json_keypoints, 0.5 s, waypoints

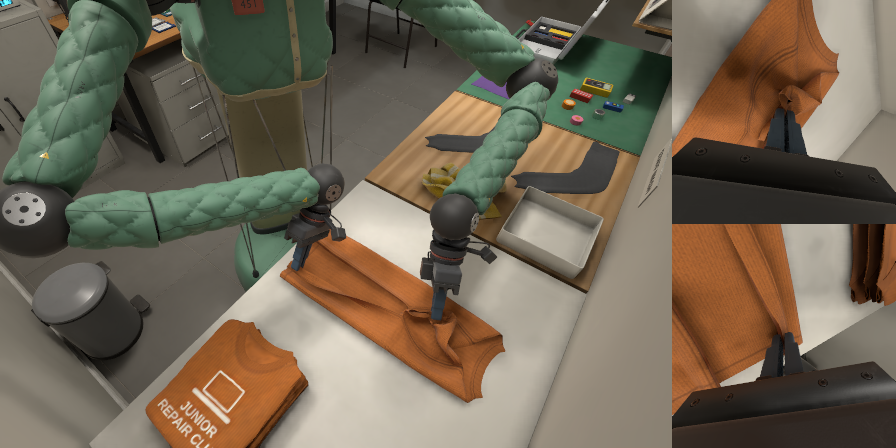R 554 -94 833, 26 -43 -86, 44 -74 50, 5. L 794 130 861, 45 -26 -86, 73 -45 52, 2. Base. Camera 1057 -200 1586, -60 24 -77, 37 93 0
{"right": {"points": [523.3, -42.1, 936.9, 548.7, -85.0, 827.1, 559.5, -103.4, 839.5]}, "left": {"points": [740.2, 161.3, 963.4, 802.3, 125.1, 866.6, 786.0, 135.2, 855.0]}, "base": [0.0, 0.0, 0.000]}

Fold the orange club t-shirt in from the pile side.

{"right": {"points": [521.8, -38.5, 928.2, 548.2, -83.5, 819.3, 559.8, -103.1, 833.5]}, "left": {"points": [734.2, 164.8, 939.0, 798.7, 129.8, 843.5, 783.9, 137.8, 832.7]}, "base": [0.1, 0.0, 0.000]}
